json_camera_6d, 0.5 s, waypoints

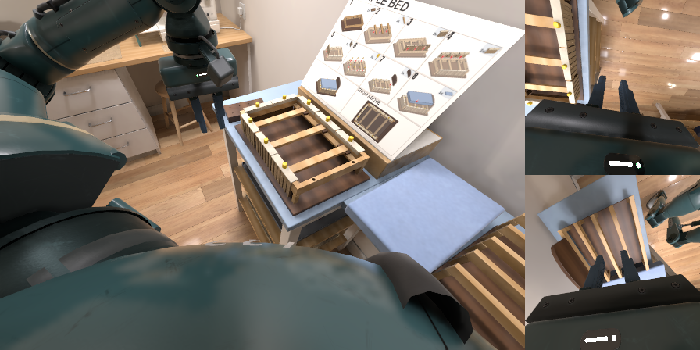R 489 162 173, 1 61 79, -95 25 -18, 30. L -99 -101 405, 0 62 78, -94 28 -22, 24. Base. Head 31 52. Camera 461, 0 -62 -78
{"right": {"position": [0.489, 0.162, 0.173], "rotation": [0.311, 0.751, -0.583, -0.950, 0.253, -0.182], "gripper": 0.030}, "left": {"position": [-0.099, -0.101, 0.405], "rotation": [0.353, 0.734, -0.580, -0.936, 0.276, -0.220], "gripper": 0.024}, "base": [0.000, 0.000, 0.000], "head": [0.547, 0.900]}

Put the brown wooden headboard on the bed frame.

{"right": {"position": [0.488, 0.162, 0.173], "rotation": [0.311, 0.751, -0.582, -0.950, 0.254, -0.181], "gripper": 0.030}, "left": {"position": [-0.099, -0.101, 0.405], "rotation": [0.353, 0.734, -0.580, -0.936, 0.275, -0.221], "gripper": 0.024}, "base": [0.016, -0.045, 0.144], "head": [0.547, 0.900]}
